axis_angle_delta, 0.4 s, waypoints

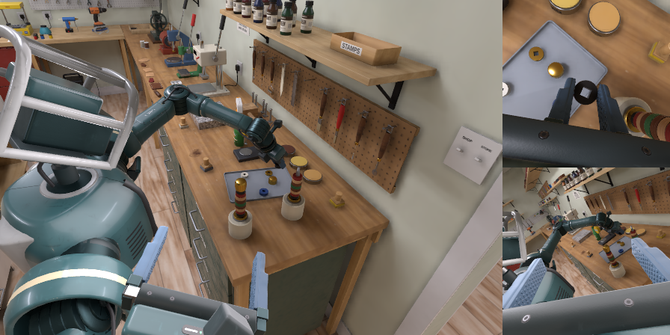R 259 -298 489, 34 94 -7, 90 -35 -26, 110. L 596 295 156, 49 23 -84, 43 -90 0, 29. Base. Camera 235 -525 778, 24 77 -59, 96 -27 3

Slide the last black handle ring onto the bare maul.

right position: 0.0 0.0 0.0
left position: -1.6 -10.7 7.7; rotation: 0.00 0.00 -1.00 6.6; gripper: 2.4
base: 0.0 0.0 0.0
